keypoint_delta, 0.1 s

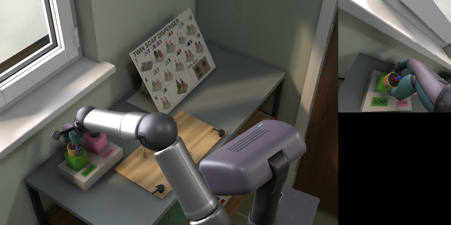R -340 1222 1182, -2 100 -2, -59 0 81, 39, tips 15 18 124, 24 73 125, 7 72 124, -10 43 56, -22 41 51. Base. Camera 1354, -1 67 74, 100 1 0

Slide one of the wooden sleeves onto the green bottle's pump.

R500506500492499510510500486t502519496i499491498m499492498r500500500l500500500 B500500500
